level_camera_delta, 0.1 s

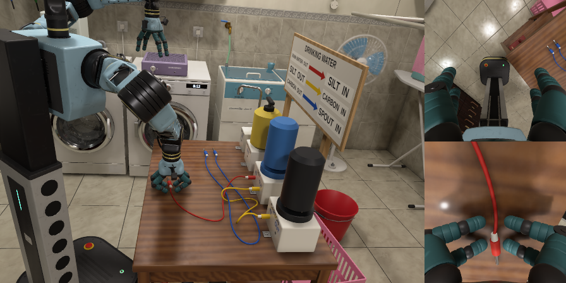R -92 660 909, 0 100 0, -97 0 -24, 21, tips 19 -19 108, 19 19 108, -19 18 108, -19 -19 108. L -231 279 1367, 0 100 0, 82 0 -58, 112, tips 19 66 131, 19 -66 131, -19 -66 131, -19 66 131. Base. Camera 652, 4 45 89, 100 -8 0

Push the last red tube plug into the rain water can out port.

R500503500500500500493t500503501i500497501m500497501r500503501 L501500500 B500500500
